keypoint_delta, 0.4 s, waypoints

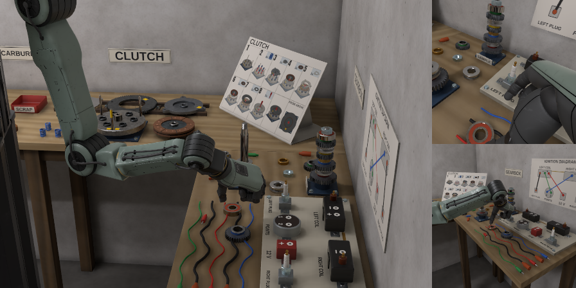R 64 838 1455, -4 90 42, 99 -1 13, 54, tips 20 6 149, 20 106 150, 8 52 89, -14 49 80. Base. Camera 1786, 0 42 91, 100 1 0

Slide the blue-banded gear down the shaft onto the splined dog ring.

R495518390488500491495500504t500500500i500500500m500500500r500500500 B500500500
